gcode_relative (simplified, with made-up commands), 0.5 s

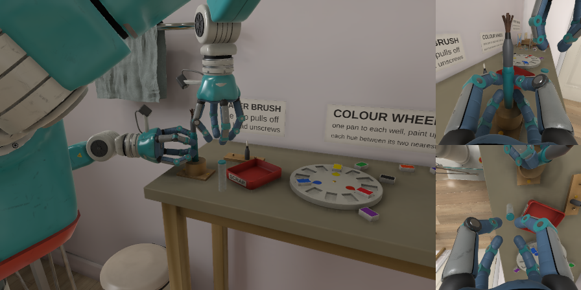R 417 -235 988, 0 0 -100, 74 -67 0, 30, tips 0 -22 123, 21 0 123, 0 21 123, -22 0 123. L 456 -131 934, 50 -87 -1, -61 -36 71, 20, tips 0 16 122, 17 0 122, 0 -17 122, -17 0 122. Base. Camera -84 -558 1187, 78 51 -35, 54 -84 -3

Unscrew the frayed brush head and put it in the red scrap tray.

T1 G91 G1 X8.1 Y18.1 Z56.3 A-0.2 B-0.4 C-20.2 S30.1
T2 G91 G1 X0.0 Y0.0 Z0.0 A0.0 B0.0 C0.0 S5.1
